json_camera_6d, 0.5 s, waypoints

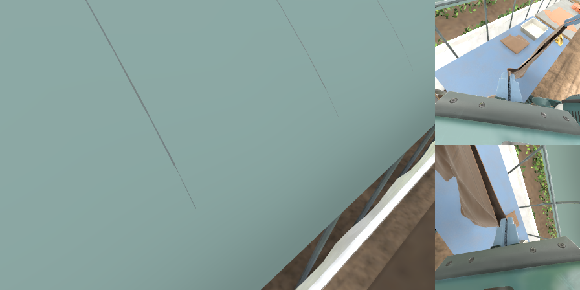R 94 -456 1333, 52 84 17, 39 -6 -92, 2. L 377 -601 1503, -22 96 -15, -96 -19 20, 3. Base. Camera 1065, 2 -75 -66
{"right": {"position": [0.094, -0.456, 1.333], "rotation": [0.761, -0.542, 0.357, 0.389, -0.058, -0.919], "gripper": 0.002}, "left": {"position": [0.377, -0.601, 1.503], "rotation": [-0.164, -0.191, -0.968, -0.961, -0.191, 0.201], "gripper": 0.003}, "base": [0.000, 0.000, 0.000]}

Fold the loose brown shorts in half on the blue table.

{"right": {"position": [0.062, -0.480, 1.362], "rotation": [0.738, -0.616, 0.276, 0.414, 0.091, -0.906], "gripper": 0.000}, "left": {"position": [0.348, -0.627, 1.533], "rotation": [-0.305, -0.272, -0.913, -0.848, -0.358, 0.391], "gripper": 0.000}, "base": [0.000, 0.000, 0.000]}
